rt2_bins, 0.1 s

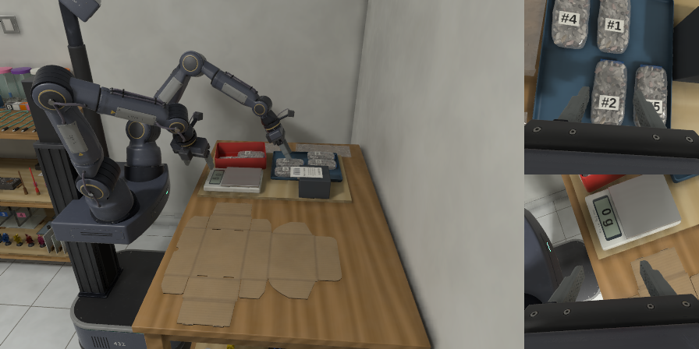R 358 -88 162, 12 45 -88, 97 -26 0, 80. L 657 200 72, 49 -7 -87, -1 -100 8, 63. Base. Camera 659 -1197 741, -7 87 -48, 100 8 0

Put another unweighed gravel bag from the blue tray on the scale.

0 128 128 128 128 128 128 70 139 128 134 130 128 129 109 128 128 128
